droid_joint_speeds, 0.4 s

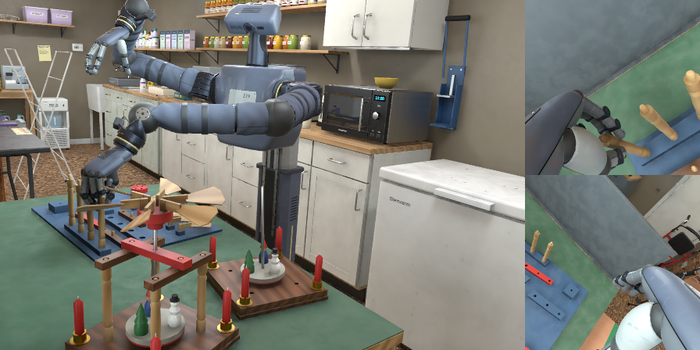R joints 114 56 -69 114 88 -102 57, 461 -228 412, 0 0 -100, 100 0 0, 96, tips 15 -12 123, 21 106 124, 4 106 125, -13 107 122, -28 104 102. L joints 85 27 -88 69 63 -59 41, 718 136 130, 0 0 -100, -99 14 0, 8, tips 15 -33 124, 24 -54 125, 6 -57 125, -10 -40 65, -21 -39 58. Torso joints 697. Base. Camera 1237 1057 466, -74 -63 -24, -66 75 5

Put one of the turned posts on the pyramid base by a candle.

[0.00, 0.00, 0.00, 0.00, 0.00, 0.00, 0.00, 0.00, 0.000, 0.000, 0.000, 0.000, 0.000, 0.000, 0.000, 0.000, 0.000, 0.000, 0.000, 0.000, 0.000, 0.000, 0.000, 0.11, 0.04, 0.08, 0.04, 0.08, -0.14, -0.07, 1.00, -0.002, 0.005, 0.002, 0.000, 0.000, 0.000, 0.000, 0.000, 0.000, 0.000, 0.000, -0.006, -0.001, 0.001, -0.006, 0.000, 0.000, 0.000, 0.000]
